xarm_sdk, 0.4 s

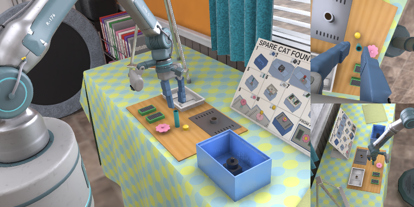R 570 111 108, -2 -20 -98, -100 3 1, 32. Camera 42 -838 726, 38 79 -49, 86 -49 -13
arm.set_servo_cartesian([570.3, 110.7, 107.7, 179.3, -11.8, -91.6])
arm.set_gripper_position(302)

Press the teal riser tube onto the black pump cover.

arm.set_servo_cartesian([571.0, 107.8, 97.4, 179.9, 0.3, -92.0])
